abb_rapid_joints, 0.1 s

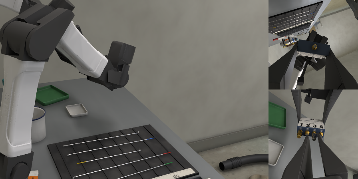R joints 29 15 119 -20 36 108, 370 54 177, 9 96 -25, 64 13 76, 17. L joints 15 -18 129 19 45 -66, 370 119 161, 33 -83 -45, 86 6 51, 54. Camera 40 -922 536, 41 82 -40, 90 -43 5
T_ROB_R: MoveAbsJ [28.6,15.5,119.0,-19.9,36.4,108.5], vmax, fine, tool0;
T_ROB_R: g_MoveTo 16.9;
T_ROB_L: MoveAbsJ [15.3,-18.2,129.1,18.8,44.6,-65.8], vmax, fine, tool0;
T_ROB_L: g_MoveTo 54.4;

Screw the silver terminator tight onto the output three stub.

T_ROB_R: MoveAbsJ [28.6,15.5,116.3,-16.8,36.4,92.9], vmax, fine, tool0;
T_ROB_L: g_MoveTo 44.4;
